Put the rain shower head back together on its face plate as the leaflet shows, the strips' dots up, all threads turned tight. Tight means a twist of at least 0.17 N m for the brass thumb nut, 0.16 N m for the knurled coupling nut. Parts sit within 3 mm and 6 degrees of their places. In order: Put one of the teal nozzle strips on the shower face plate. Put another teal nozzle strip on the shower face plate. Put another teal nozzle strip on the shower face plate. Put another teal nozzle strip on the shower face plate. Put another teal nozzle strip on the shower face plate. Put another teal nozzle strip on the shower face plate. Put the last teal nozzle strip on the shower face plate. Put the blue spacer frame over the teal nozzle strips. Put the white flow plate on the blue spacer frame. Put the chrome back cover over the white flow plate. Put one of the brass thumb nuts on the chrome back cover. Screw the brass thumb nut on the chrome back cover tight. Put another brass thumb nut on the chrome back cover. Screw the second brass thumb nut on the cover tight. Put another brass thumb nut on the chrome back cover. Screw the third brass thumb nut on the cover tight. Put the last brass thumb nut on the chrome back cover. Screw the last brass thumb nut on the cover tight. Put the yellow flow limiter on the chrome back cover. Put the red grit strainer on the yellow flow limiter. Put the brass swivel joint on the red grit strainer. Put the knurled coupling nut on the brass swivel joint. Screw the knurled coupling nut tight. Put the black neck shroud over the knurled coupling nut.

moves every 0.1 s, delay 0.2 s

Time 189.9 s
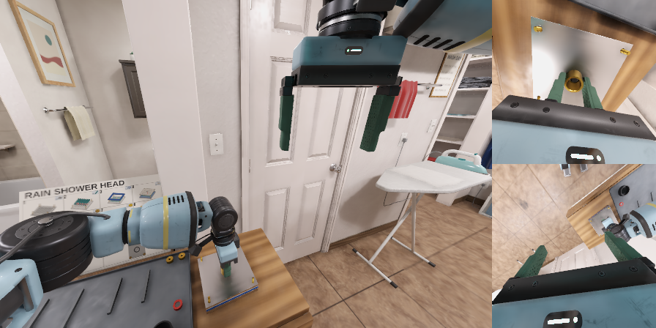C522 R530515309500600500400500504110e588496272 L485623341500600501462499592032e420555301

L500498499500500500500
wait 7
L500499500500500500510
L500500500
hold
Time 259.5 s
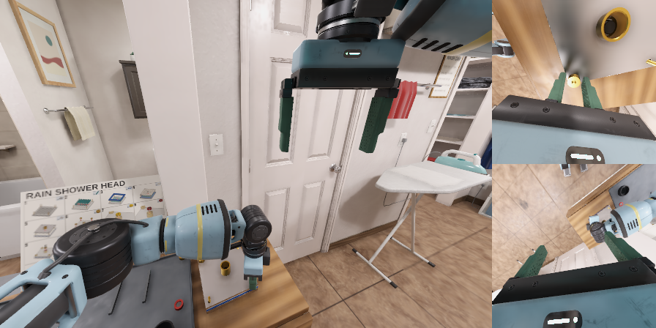C522 R530516309500600500400500504110e588497272 L507625333500600500508500600031e436561302

L500499500500441500500
L500500499500442500500e498502499
L500500500500442500500
L500500500500441500500
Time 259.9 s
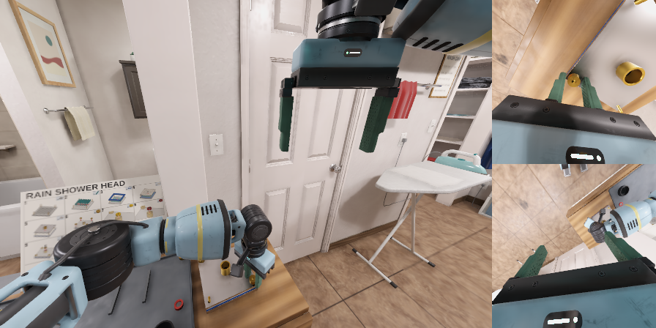C522 R530516309500600500400500504110e588497272 L507625333500600500421500561031e436562302

L500501500500441500500e499502500
L500500500501442500500
L500500500501442500500
L500499500500441499500e500502499
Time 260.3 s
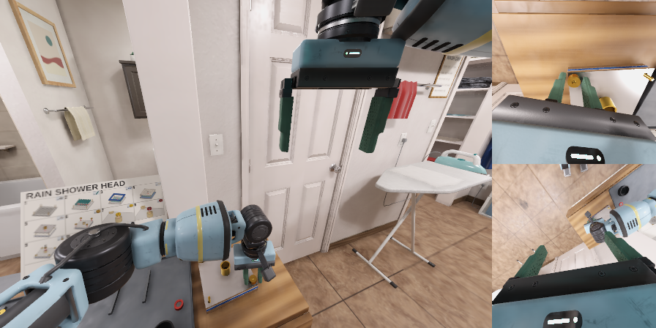C522 R530516309500600500400500504110e588497272 L507625333500600500403500478031e436563302

L500500500500445499500
L500500500500466500500
L500502500500488500500
L500499501500498500500
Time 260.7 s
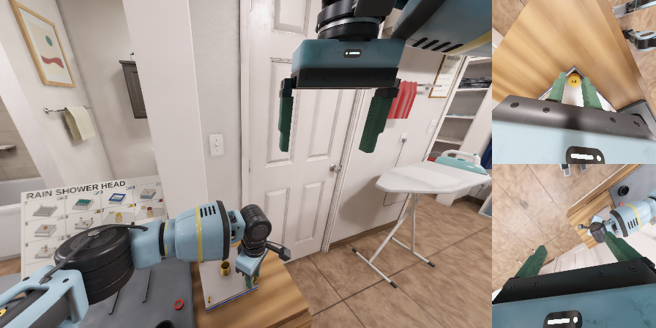C522 R530516309500600500400500504110e588497273 L507625333500600500453500412031e436564302

hold
L500500500500500500469
hold
hold
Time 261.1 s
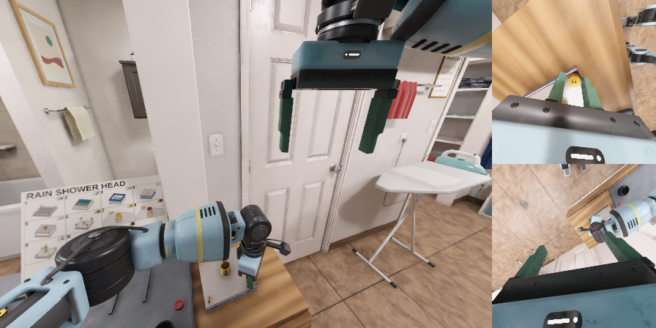C522 R530516309500600500400500504110e588497273 L507625333500600500463500407031e436565302

hold
L500500500500504500500
L500500500500523500500
L500500500500544500500e500495501
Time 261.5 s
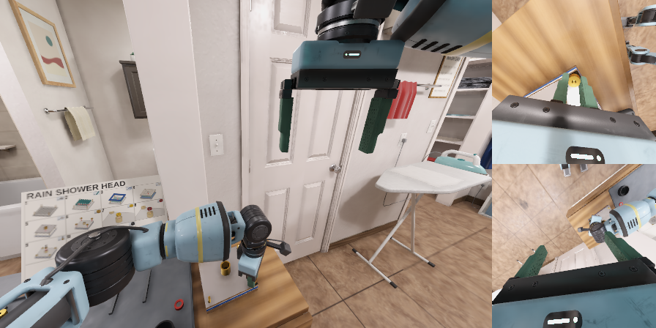C522 R530516309500600500400500504110e588497273 L507625333500600500463500407020e436565302

L500500500500553500500
L500500500500554500500
L500500500500554500500
L500500499500554500500e501496501
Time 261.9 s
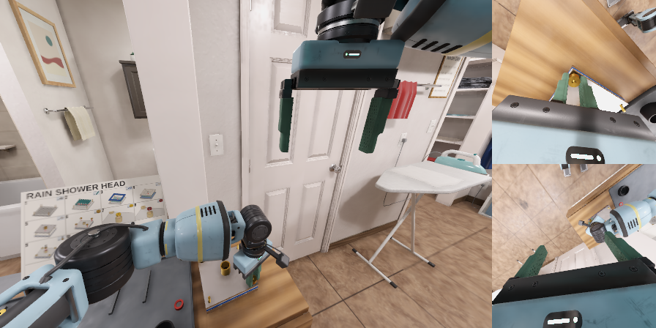C522 R530516309500600500400500504110e588497273 L507625333500600500427500432020e436563302

L500500499500555500500
L500500499500555500500
L500500499500555500500e501497501
L500500499500555500500
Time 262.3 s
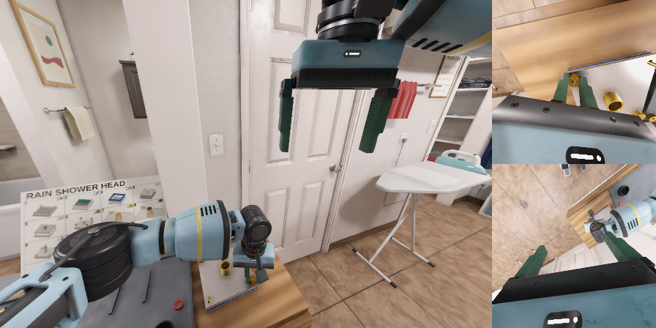C522 R530516309500600500400500504110e588497272 L507625333500600500400500506020e436562302

L500500499500554500500
L500500499500554500500e500497500
L500500499500555500500
L500500499500555501500
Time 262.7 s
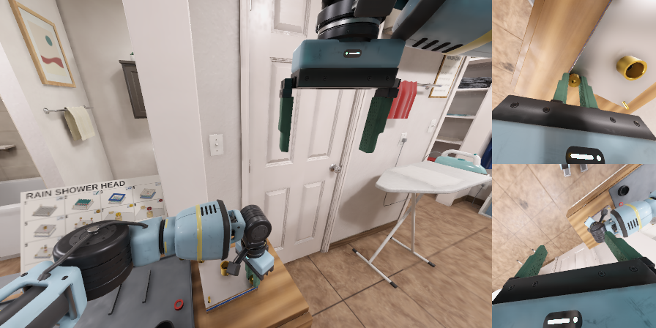C522 R530516309500600500400500504110e588497272 L507625333500600500445500583020e436562302

L500500499500555501500
L500500499500552500500e500496501
L499500499500541500500
L499500499500529500500
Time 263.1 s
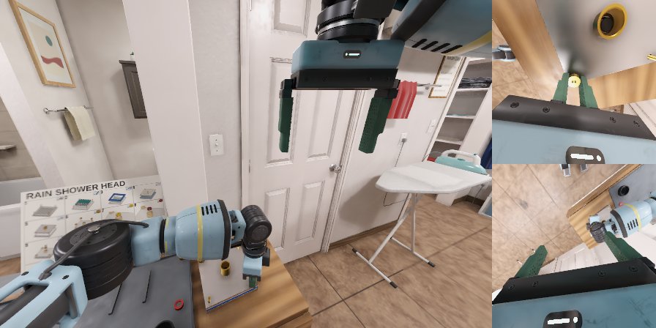C522 R530516309500600500400500504110e588497273 L507625333500600500524500597020e436561302

L499500500500523500500
L499500500500521500500
L499500500500516500500
L499500500500511500500
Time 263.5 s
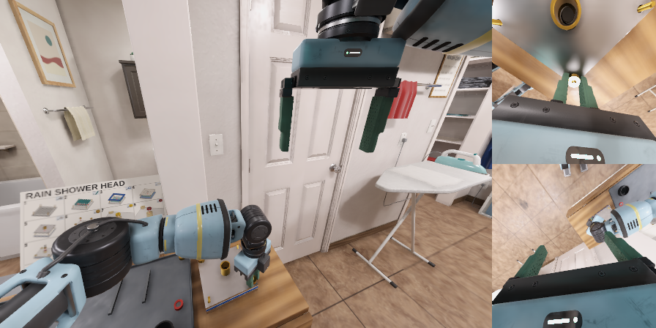C522 R530516309500600500400500504110e588497272 L507625333500600500567500574020e436560302

L499500500500509500500
L499500500500508500500
L500500500500499500500
hold
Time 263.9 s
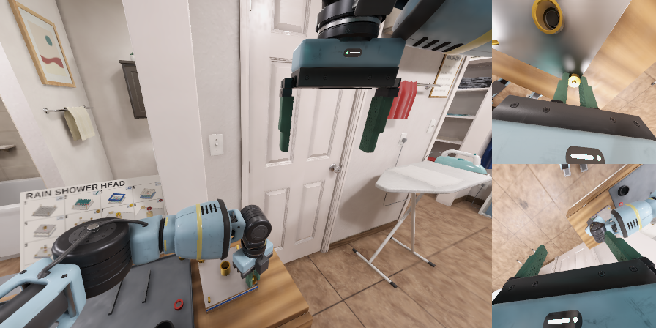C522 R530516309500600500400500504110e588497272 L507625333500600500580500560020e436560302

hold
hold
hold
L500500500500506500500
L500500500500512500500
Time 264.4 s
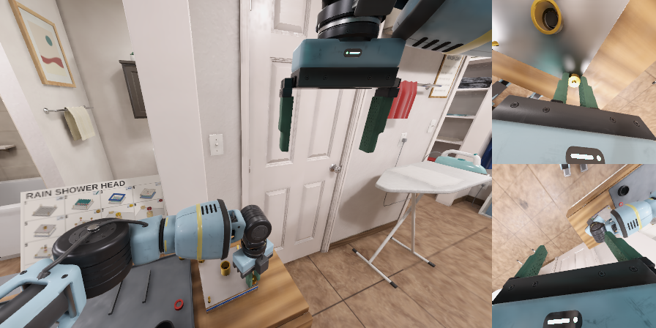C522 R530516309500600500400500504110e588497272 L507625333500600500580500560020e436561302

L500500500500510500500
hold
hold
L500500500500501500510
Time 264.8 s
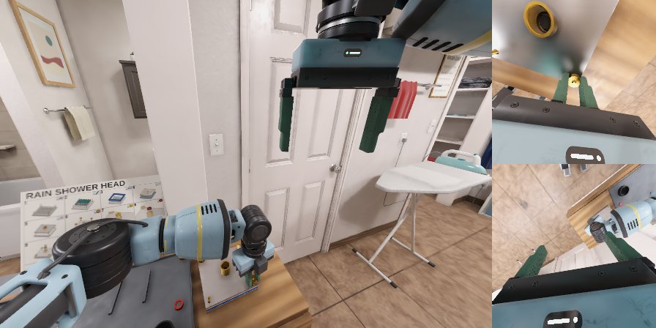C522 R530516309500600500400500504110e588497272 L507625333500600500586500551020e436561302

hold
hold
hold
hold
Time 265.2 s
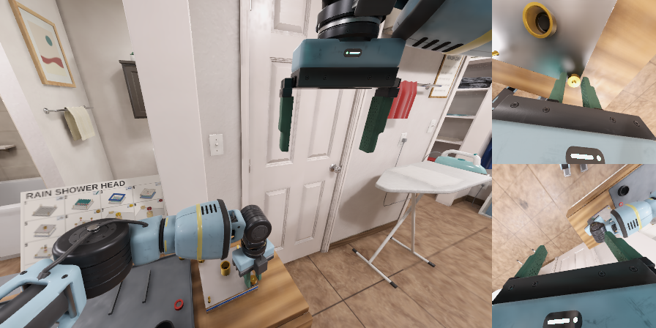C522 R530516309500600500400500504110e588497272 L507625333500600500586500550030e436561302

hold
L500490500
L497481500500498500506
L483478499500490500500
L466482496500481500500e465488498
